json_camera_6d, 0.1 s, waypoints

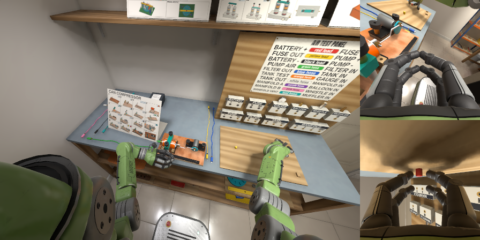R 676 177 823, 74 3 67, -51 -64 58, 25, tips 18 -20 146, 18 21 146, -18 21 146, -18 -21 146. L -53 235 719, 92 31 24, 5 51 -86, 0, tips 18 5 146, 18 -8 146, -18 -7 146, -18 6 146. Base. Camera 769, 0 -67 -74
{"right": {"position": [0.676, 0.177, 0.823], "rotation": [-0.445, 0.770, 0.457, -0.508, -0.637, 0.580], "gripper": 0.025, "thumb": [0.018, -0.020, 0.146], "index": [0.018, 0.021, 0.146], "middle": [-0.018, 0.021, 0.146], "ring": [-0.018, -0.021, 0.146]}, "left": {"position": [-0.053, 0.235, 0.719], "rotation": [0.386, -0.805, -0.450, 0.051, 0.505, -0.862], "gripper": 0.000, "thumb": [0.018, 0.005, 0.146], "index": [0.018, -0.008, 0.146], "middle": [-0.018, -0.007, 0.146], "ring": [-0.018, 0.006, 0.146]}, "base": [0.000, 0.000, 0.000]}

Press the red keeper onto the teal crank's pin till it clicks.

{"right": {"position": [0.676, 0.177, 0.822], "rotation": [-0.446, 0.771, 0.455, -0.508, -0.636, 0.580], "gripper": 0.025, "thumb": [0.018, -0.020, 0.146], "index": [0.018, 0.020, 0.146], "middle": [-0.018, 0.021, 0.146], "ring": [-0.018, -0.021, 0.146]}, "left": {"position": [-0.053, 0.235, 0.718], "rotation": [0.385, -0.801, -0.458, 0.048, 0.513, -0.857], "gripper": 0.000, "thumb": [0.018, 0.002, 0.145], "index": [0.018, -0.005, 0.145], "middle": [-0.018, -0.003, 0.144], "ring": [-0.018, 0.003, 0.144]}, "base": [0.000, 0.001, 0.000]}
